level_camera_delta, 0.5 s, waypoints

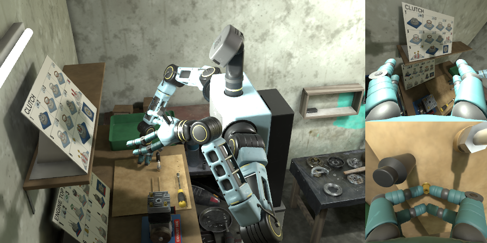R -235 1297 1576, -9 100 2, -20 0 -98, 6, tips 19 -10 109, 19 11 109, -19 7 108, -19 -6 108. L -137 665 955, -82 32 47, 41 -23 88, 112, tips 19 66 131, 19 -66 131, -19 -66 131, -19 66 131. Base. Camera 1305, -2 55 83, 100 3 0

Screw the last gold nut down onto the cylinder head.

R505402449500446517494t500503498i500496497m500498499r500502499 L500500500 B500500500
